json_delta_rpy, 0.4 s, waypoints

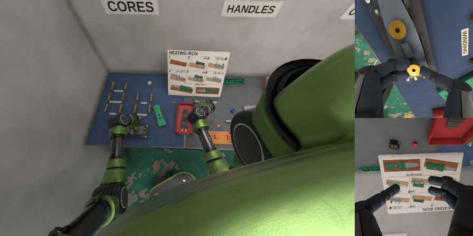R 476 -430 150, 72 -39 -57, 46 89 -3, 53, tips 0 -36 133, 12 35 134, -12 35 134. L 539 20 48, -1 2 -100, 57 -82 -2, 16, tips 0 18 130, 12 -15 130, -12 -15 131. Base. Head -28 63. Camera 88 -31 945, 39 -21 -89, -48 -88 0

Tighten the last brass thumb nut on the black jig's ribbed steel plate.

{"right": {"position": {"x": 0.4, "y": -0.1, "z": -0.2}, "thumb": {"thumb_x": 0.0, "thumb_y": -0.6, "thumb_z": -0.2}, "index": {"index_x": 0.0, "index_y": -0.5, "index_z": -0.2}, "middle": {"middle_x": 0.0, "middle_y": 0.1, "middle_z": -0.8}}, "left": {"position": {"x": 0.3, "y": -0.4, "z": -0.3}, "rotation": {"roll": -0.6, "pitch": -0.2, "yaw": -57.0}, "grip": 0.00, "thumb": {"thumb_x": 0.0, "thumb_y": -9.0, "thumb_z": -4.7}, "index": {"index_x": 0.0, "index_y": 3.5, "index_z": -1.5}, "middle": {"middle_x": 0.0, "middle_y": 3.3, "middle_z": -1.7}}, "base": {"forward": 0.0, "left": 0.1, "turn_left": 0.0}}
